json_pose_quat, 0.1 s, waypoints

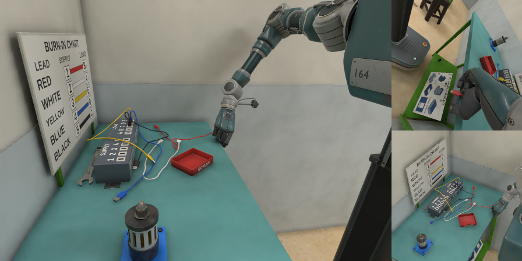R 257 -407 800, 18 -14 -97, 25 97 -9, 11, tips 17 28 107, 18 65 108, 6 43 75, -10 40 66, -22 39 60. Base. Camera 516 367 1194, -17 -91 -39, -98 17 4
{"arm": {"position": [0.257, -0.407, 0.800], "rotation": [0.099, 0.119, 0.986, -0.058], "gripper": 0.011, "thumb": [0.017, 0.028, 0.107], "index": [0.018, 0.065, 0.108], "middle": [0.006, 0.043, 0.075], "ring": [-0.010, 0.040, 0.066], "little": [-0.022, 0.039, 0.060]}, "base": [0.000, 0.000, 0.000]}

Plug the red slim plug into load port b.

{"arm": {"position": [0.258, -0.410, 0.800], "rotation": [0.207, 0.123, 0.969, -0.057], "thumb": [0.018, 0.028, 0.106], "middle": [0.007, 0.044, 0.074], "ring": [-0.010, 0.042, 0.065], "little": [-0.021, 0.039, 0.060]}, "base": [0.000, 0.000, 0.001]}
